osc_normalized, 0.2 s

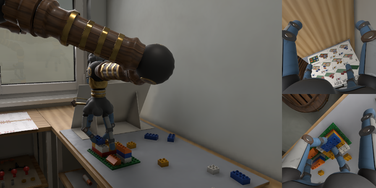R 460 -35 82, 0 0 -100, 100 7 0, 25, tips 0 -21 178, 127 0 173, 0 23 178, -116 0 177. L 725 556 253, 10 -23 -97, 92 38 0, 195, tips 0 110 179, 110 0 179, 0 -110 179, -110 0 179. Base. Camera 33 -1056 469, 52 84 -18, 85 -52 2

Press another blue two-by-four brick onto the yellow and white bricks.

[-0.006, 0.000, -0.022, 0.000, 0.000, 0.000, 0.90, 0.000, 0.000, 0.000, 0.000, 0.000, 0.000, 0.000, 0.000, 0.000, 0.000, 0.000, 0.000, 0.000, 0.000, 0.000, 0.000, 0.000, 0.000, -1.00, 0.000, 0.000, 0.000, 0.000, 0.000, 0.000, 0.000, 0.000, 0.000, 0.000, 0.000, 0.000, 0.000, 0.000, 0.000]
